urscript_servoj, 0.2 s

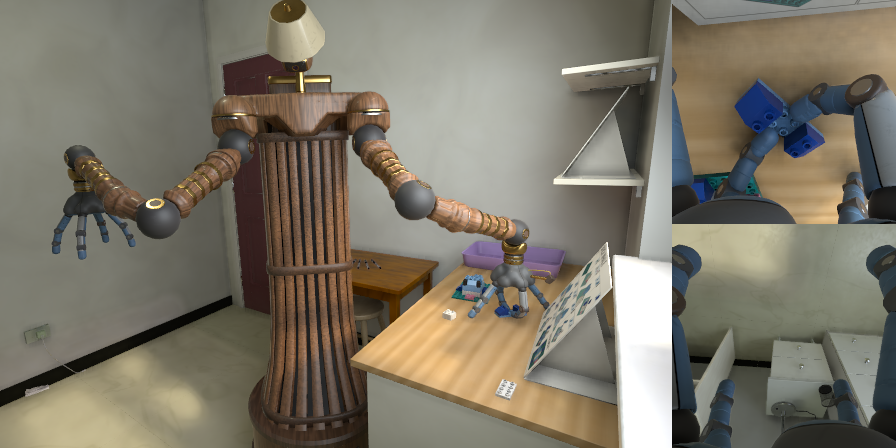R joints 17 64 75 123 -75 -115 -144, 230 -701 286, 0 0 -100, 98 17 0, 195, tips 0 -110 179, 109 0 179, 0 109 179, -109 0 179. L joints 1 71 115 105 -64 -73 66, 370 657 3, 0 0 -100, 100 2 0, 25, tips 0 22 162, 136 0 166, 0 -22 162, -136 0 166. Torso joints 370. Base. Camera 1487 -11 566, -98 8 -20, 9 100 -4
servoj([0.3001, 1.1246, 1.3176, 2.1527, -1.3033, -2.0129, -2.5087]) # right
rq_move(0) # right
set_thumb([0.000, -0.110, 0.179]) # right
set_index([0.109, 0.000, 0.179]) # right
set_middle([0.000, 0.109, 0.179]) # right
set_ring([-0.109, 0.000, 0.179]) # right
servoj([0.0244, 1.2369, 1.9998, 1.8369, -1.1140, -1.2748, 1.1522]) # left
rq_move(222) # left
set_thumb([0.000, 0.022, 0.162]) # left
set_index([0.136, 0.000, 0.166]) # left
set_middle([0.000, -0.022, 0.162]) # left
set_ring([-0.136, 0.000, 0.166]) # left
set_torso([0.370])
set_base([0.000, 0.000, 0.0000])

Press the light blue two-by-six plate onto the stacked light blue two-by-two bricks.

servoj([0.0255, 1.2560, 1.9961, 1.8550, -1.1292, -1.2768, 1.1323]) # left
rq_move(241) # left
set_thumb([0.000, 0.020, 0.161]) # left
set_index([0.130, 0.000, 0.170]) # left
set_middle([0.000, -0.019, 0.160]) # left
set_ring([-0.133, 0.000, 0.168]) # left
set_base([0.000, 0.000, -0.0002])
